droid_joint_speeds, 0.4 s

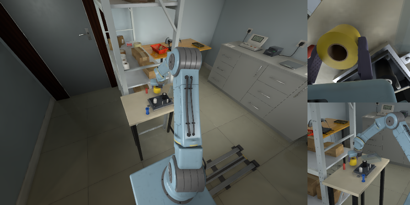R joints 23 39 11 94 -32 35 -157, 645 -186 58, 31 -17 -94, -49 -87 0, 56. Torso joints 470. Camera 14 152 610, 64 -28 -71, -40 -92 0

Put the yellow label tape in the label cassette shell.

[-0.03, -0.48, 0.02, 0.58, 0.08, -0.12, 0.03, 0.35, -0.001]
